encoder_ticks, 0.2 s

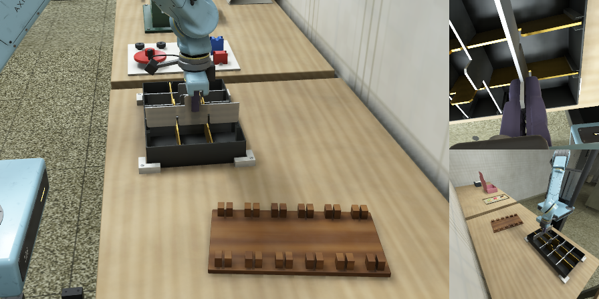R joints -33 40 3 98 -15 50 22, 498 307 113, -1 0 -100, 3 -100 0, 2. Torso joints 538. Base. Camera 418 -812 635, 11 86 -49, 99 -13 1
1673,2499,2079,3161,1876,2617,2298,2,538,0,0,2048

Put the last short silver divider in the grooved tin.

1670,2500,2077,3164,1876,2611,2302,0,538,0,0,2048
